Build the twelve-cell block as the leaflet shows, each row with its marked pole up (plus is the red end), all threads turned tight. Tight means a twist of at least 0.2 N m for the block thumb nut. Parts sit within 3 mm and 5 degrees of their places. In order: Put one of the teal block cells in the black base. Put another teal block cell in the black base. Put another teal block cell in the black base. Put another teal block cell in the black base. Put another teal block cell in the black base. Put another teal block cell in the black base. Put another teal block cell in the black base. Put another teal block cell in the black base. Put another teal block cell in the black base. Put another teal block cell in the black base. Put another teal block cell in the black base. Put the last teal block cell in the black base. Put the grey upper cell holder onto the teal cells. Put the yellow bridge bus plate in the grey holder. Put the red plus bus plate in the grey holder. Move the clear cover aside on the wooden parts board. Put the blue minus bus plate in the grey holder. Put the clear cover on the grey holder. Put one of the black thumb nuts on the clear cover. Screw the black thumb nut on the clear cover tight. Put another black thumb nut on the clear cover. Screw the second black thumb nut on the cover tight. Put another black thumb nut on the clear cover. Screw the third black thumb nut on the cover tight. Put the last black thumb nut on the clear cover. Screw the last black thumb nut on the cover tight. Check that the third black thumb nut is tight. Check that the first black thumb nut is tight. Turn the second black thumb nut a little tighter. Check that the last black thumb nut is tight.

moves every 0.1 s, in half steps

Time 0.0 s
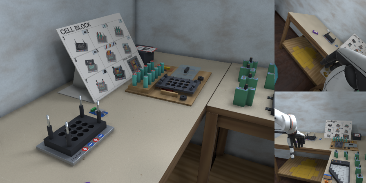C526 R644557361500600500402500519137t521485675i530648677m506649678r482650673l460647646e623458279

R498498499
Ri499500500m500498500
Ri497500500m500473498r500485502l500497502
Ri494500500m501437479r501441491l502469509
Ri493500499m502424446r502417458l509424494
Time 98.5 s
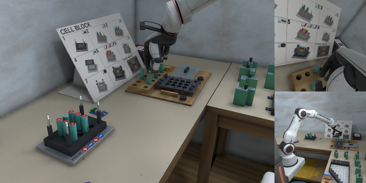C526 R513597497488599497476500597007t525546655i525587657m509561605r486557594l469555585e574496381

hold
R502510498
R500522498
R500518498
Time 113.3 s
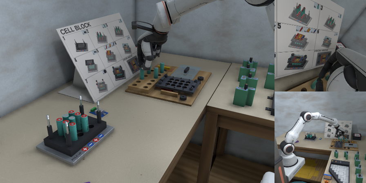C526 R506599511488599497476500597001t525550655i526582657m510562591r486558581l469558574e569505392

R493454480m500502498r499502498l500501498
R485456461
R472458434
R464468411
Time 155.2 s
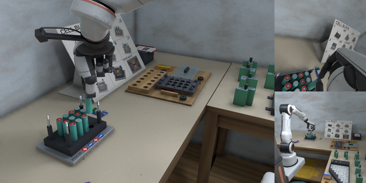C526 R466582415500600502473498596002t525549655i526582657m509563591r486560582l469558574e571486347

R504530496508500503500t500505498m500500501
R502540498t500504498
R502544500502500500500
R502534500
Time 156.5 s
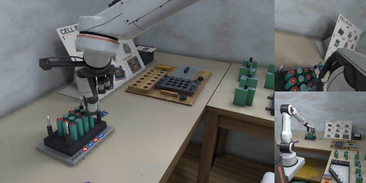C526 R466594415499600506473494596002t524550654i526582657m509563592r486560582l469558574e568487348

R502510500
R502510500500500502500
R504510498
R504508500
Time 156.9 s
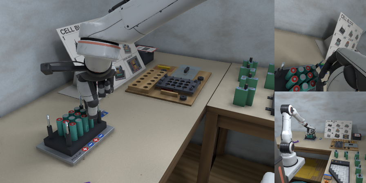C526 R466598415498600506473494596002t524550654i526582657m509563592r486560582l469558574e567487349

hold
hold
Rt501504499
Rt500502499i500498499
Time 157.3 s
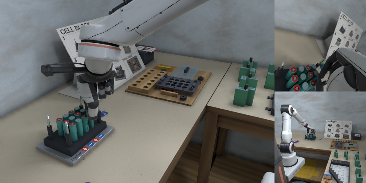C526 R466598415498600506473494596002t524550654i526582657m509563592r486560582l469558574e567488349

Rt500499500i500501500
hold
Rt500498500i500502500
Rt500497500i499505500m500499504r500499503l500499502
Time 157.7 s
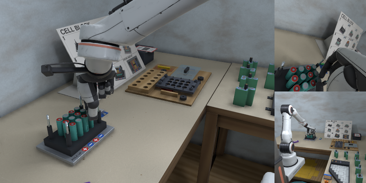C526 R466598415498600506473494596004t524548654i526583657m509563592r486560582l469558575e567488349

Rt500498500i499504499m500499508l500500504
Rm500500509r500496505l500499505
Rm500500507r500496505l500500504
Rm500500503r500498505
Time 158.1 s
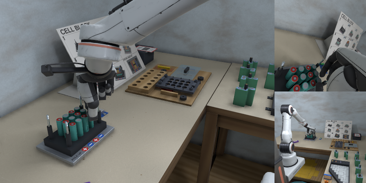C526 R466598415498600506473494596007t524546654i525587657m509562602r486555589l469557580e567488349

Rm500500503l501500502
R502490498m500500503r500500502l500500502
R502474498r500501502l500500502
R502464500r500501502l500499502
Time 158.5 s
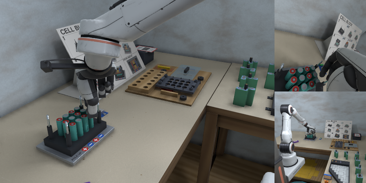C526 R466595415498600506473494596007t524546654i525587657m509561605r486556592l469557583e568487348

R502464500r500501502
R502476500l501499501
Rl501499501
hold
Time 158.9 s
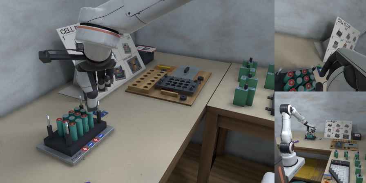C526 R466591415498600506473494596007t524546654i525587657m509561605r486557593l470556584e570487348

hold
R504496502t500499500i500501500
R509486509500504500500t500494500i499506500
R521476519500510500500t500491501i499509500
R543480543500518502500t500492500i499507500
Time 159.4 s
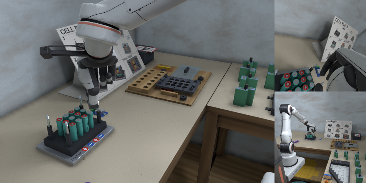C526 R468588417498600506476494597015t524541655i524593657m509561605r486557593l470556584e571486348

R566492565500526504500
R577504575500532504500
R579510580500534504500
R579514580500534504500
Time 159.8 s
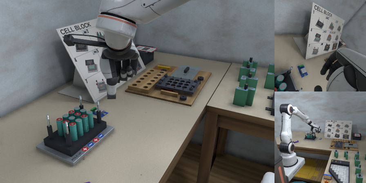C526 R483588433496600506499494600021t524537654i524596657m509561605r486557593l470556584e574486350

R581514580502534502500
R579514580502534502500
R577516577502534502500
R579516580502536502500
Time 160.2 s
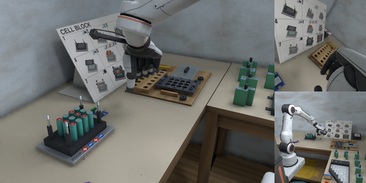C526 R498591448495600506521495598021t524537654i524596657m509561605r486557593l470556584e574487354

R579514580504536502500
R577514579504534502500
R577514577504534502500
R579514580504534502500
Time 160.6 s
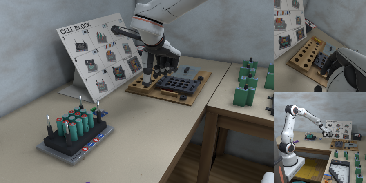C526 R516595468494599508549496587021t524537654i524596657m509561605r486557593l470556584e572489362

R579514578504534502500
R577516577506534502500
R577518579506534500500
R573526573504532500500
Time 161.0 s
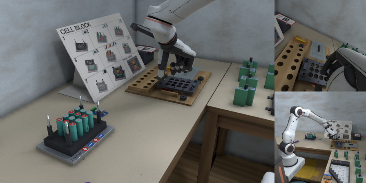C526 R533599485494599512569496572021t524537654i524596657m509561605r486557593l470556584e571493373

R566534567504530500500
R543538543504520500500
R521536521504510500500
R506520506
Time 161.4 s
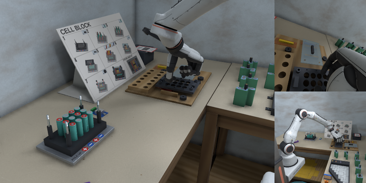C526 R543607496495599514579496561021t524537654i524596657m509561605r486557593l470556584e569498382

R502506500
hold
hold
hold
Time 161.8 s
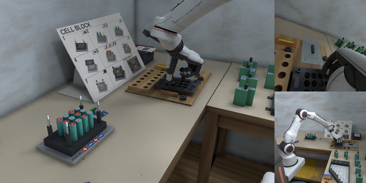C526 R543608496495599515580495560021t524537654i524596657m509561605r486557593l470556584e569499383

hold
R500498496
hold
hold
R500498498
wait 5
R502500498
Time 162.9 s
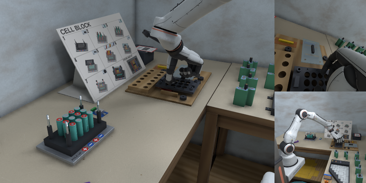C526 R543608496495599515579495560021t524537654i524596657m509561605r486557593l470556584e569499383

R502504496
R500508496500502500500
R500510496
R500508498
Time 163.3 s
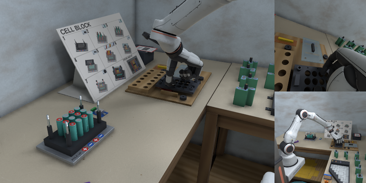C526 R543610495495599515580495560021t524537654i524596657m509561605r486557593l470556584e568499383

R502506498
R502506498
R502508498
R500498498
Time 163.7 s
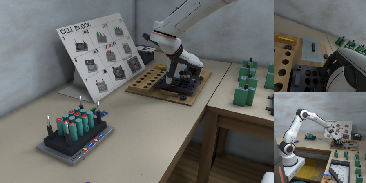C526 R543611496495599515580494560021t524537654i524595656m509561605r486557593l470556584e568499384

hold
hold
R502498498
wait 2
R502500498
R502504498
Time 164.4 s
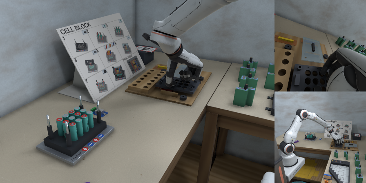C526 R543611495495599515580495560021t524537654i524596656m509561605r486557593l470556584e568499383

hold
hold
hold
Rt500506500i500498500
Rt500508500i500496500
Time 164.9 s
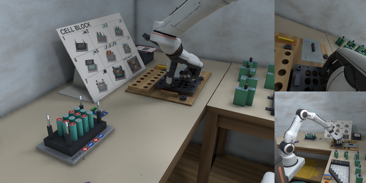C526 R543611496496599515580494560018t524539655i524595656m509561605r486557593l470556584e568499384

Rt500503500
Rt500498500i501496501
Rt500500499i500498499m500500499
Rt501504498i501495497m500500496r500501496l500501497
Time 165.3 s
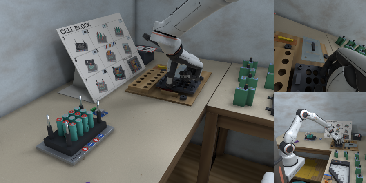C526 R543611495495599515580495560015t524540654i525592657m509561605r486557593l470556584e568499384

Rt501508497i501494496m500499495r500500496l501501496
Rm500500495r500500496
R500498500500500500500t501509498i501492497m500500495r500500496l501501497
Rm500500495r500500496l501501497
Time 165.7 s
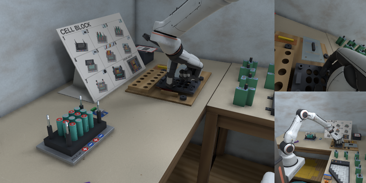C526 R543611495495599515580495560015t524541654i524592656m509561599r486557588l470557580e568500384

Rm500500496r500501496l500501497
R502496498m500500496r499501496l500501497
R502482498m500500496r499501496l500501497
R498464496500498500500
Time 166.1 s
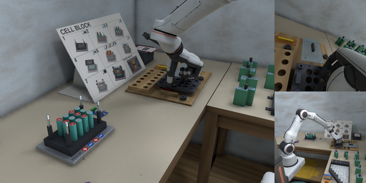C526 R543610495495599514580495560014t524541655i524592656m509561593r486558583l470558576e568499383

R483452483500492500500t501509497i501491497m500501497r500501497l500501497
R466450464500482502500
R446458442498472502500
R433464431498464502500i502491496m500502499r499502499l500500499
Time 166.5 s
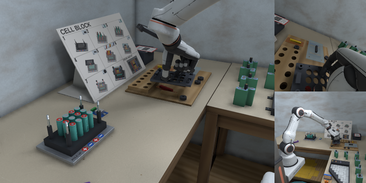C526 R536601488493599513572496570015t524541655i524592657m509562590r486559580l469559573e571494374

R427472427498462504500
R425476423496460504500
R423478423496460504500
R423478423496460504500
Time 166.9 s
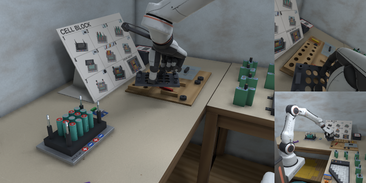C526 R519596472488599509548498588016t524541655i525592657m509564589r485560580l469559572e574488362

R425478423496460504500
R423476423496460504500
R423476425494460504500
R423478427494460504500
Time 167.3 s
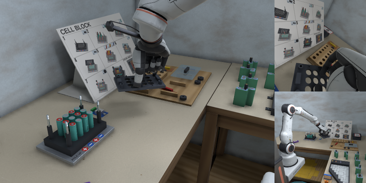C526 R500590453485599501516501599016t524541655i525592657m509564589r485560580l469559572e578486354

R423478425494460504500
R423478425494460502500
R421476424496458502500
R421478426496458504500
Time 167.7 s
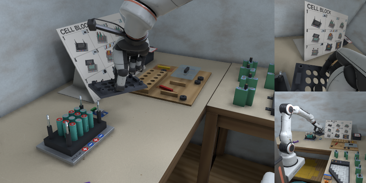C526 R483586436486599494486504599016t524541655i525592657m509564589r485560580l469559572e579485350

R421476424494458504500
R421476424494460502500
R419478424494460502500
R423486427494462502500
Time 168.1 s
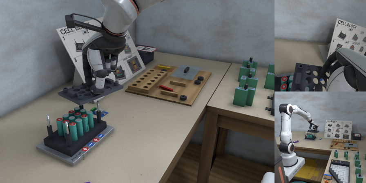C526 R466582419489599487457507590016t524541655i525592657m509564589r485560580l469559572e577485349

R432500437494466502500
R447514450496472502500
R470528472496484502500
R489534489
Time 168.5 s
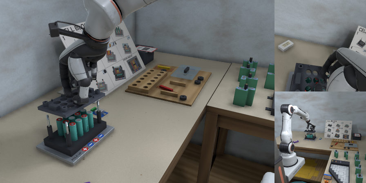C526 R456586410493598484443509582016t524541655i525592657m509564589r485560580l469559572e571486350

R500522500
hold
R502496500500500502500
R502498500
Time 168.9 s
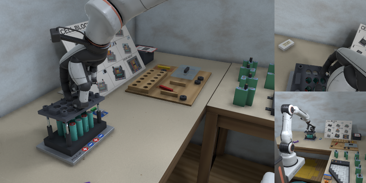C526 R456588410492598483443509582016t524541655i525592657m509564589r485560580l469559572e571487351

R502498500502500502500
R504500500506500504500
R504500500510500505500
R502504498510498505500
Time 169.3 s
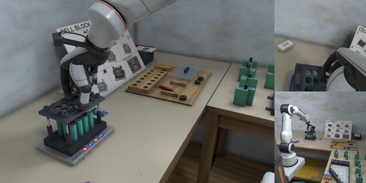C526 R456589410489599488442503582016t524541655i525592657m509564589r485560580l469559572e572486350

R502506498506498504500
R502508500504500502500
R502508500
R502508498
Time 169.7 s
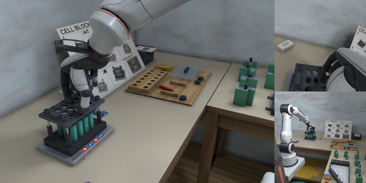C526 R456591410488599490442501582016t524541655i525592657m509564589r485560580l469559572e572486350

R502508500
R502510500
R502510500
R502510500
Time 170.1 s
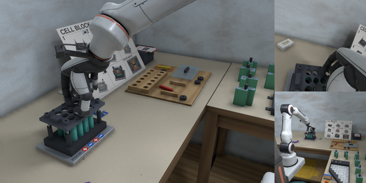C526 R456593410488599490442501582016t524541655i525592656m509564589r485560580l469559572e571487350

R502508500
R502510500
R502508500
R502508500
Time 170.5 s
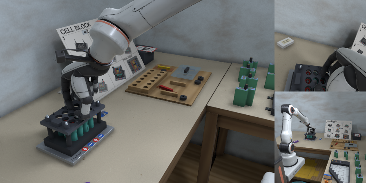C526 R456596410488599490442501582016t524541655i525592656m509564589r485560580l469559572e570487351

R502508500
R502510500
R502508500
R502506500
hold
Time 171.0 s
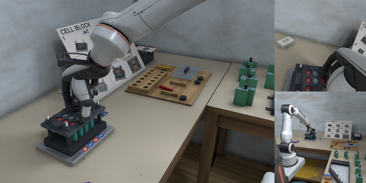C526 R456598410488599490442501582016t524541655i525592656m509564589r485560580l469559572e569487351

R502498500
hold
Rt502510496r500501499
hold
